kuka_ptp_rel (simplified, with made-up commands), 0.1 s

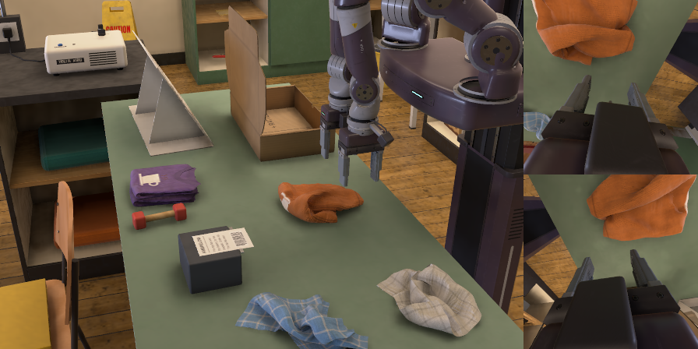R joints -30 30 38 117 6 -5 -65, 277 -67 113, 0 -1 -100, 100 -1 0, 69. L joints -26 50 6 136 2 -11 -65, 287 80 113, -1 1 -100, -100 -1 1, 69. Torso joints 841. Base. Camera 861 1288 815, -24 -85 -47, -96 27 -1

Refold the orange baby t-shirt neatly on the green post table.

R: PTP_REL {A1 -0.80, A2 0.77, A3 0.87, A4 -0.42, A5 -0.43, A6 -1.21, A7 1.23}
L: PTP_REL {A1 -1.15, A2 0.92, A3 0.66, A4 -0.23, A5 -0.02, A6 -1.35, A7 1.17}
